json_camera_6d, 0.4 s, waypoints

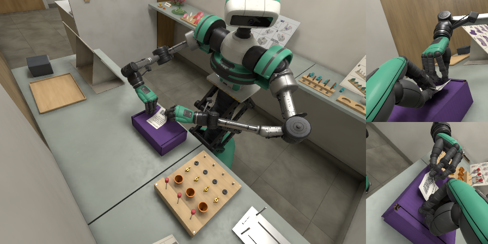R -158 -64 960, 0 75 66, 79 41 -46, 0, tips 12 42 119, 22 47 125, 3 48 123, -12 51 122, -28 53 109. L -69 -41 920, -71 12 70, 67 41 62, 0, tips 13 -42 123, 23 -48 125, 5 -53 125, -10 -43 56, -22 -42 51. Base. Camera 1574, 11 -68 -73
{"right": {"position": [-0.158, -0.064, 0.960], "rotation": [0.610, -0.526, 0.592, 0.792, 0.406, -0.455], "gripper": 0.000, "thumb": [0.012, 0.042, 0.119], "index": [0.022, 0.047, 0.125], "middle": [0.003, 0.048, 0.123], "ring": [-0.012, 0.051, 0.122], "little": [-0.028, 0.053, 0.109]}, "left": {"position": [-0.069, -0.041, 0.920], "rotation": [0.210, -0.905, 0.369, 0.674, 0.407, 0.616], "gripper": 0.000, "thumb": [0.013, -0.042, 0.123], "index": [0.023, -0.048, 0.125], "middle": [0.005, -0.053, 0.125], "ring": [-0.010, -0.043, 0.056], "little": [-0.022, -0.042, 0.051]}, "base": [0.000, 0.000, 0.000]}

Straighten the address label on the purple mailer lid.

{"right": {"position": [-0.159, -0.060, 0.965], "rotation": [0.612, -0.531, 0.586, 0.791, 0.408, -0.456], "gripper": 0.000, "thumb": [0.010, 0.041, 0.119], "index": [0.023, 0.049, 0.125], "middle": [0.002, 0.051, 0.126], "ring": [-0.012, 0.051, 0.122], "little": [-0.028, 0.053, 0.109]}, "left": {"position": [-0.070, -0.042, 0.923], "rotation": [0.206, -0.895, 0.395, 0.681, 0.421, 0.600], "gripper": 0.000, "thumb": [0.020, -0.070, 0.109], "index": [0.019, -0.033, 0.117], "middle": [0.005, -0.034, 0.113], "ring": [-0.010, -0.044, 0.056], "little": [-0.021, -0.041, 0.052]}, "base": [0.000, 0.000, 0.000]}
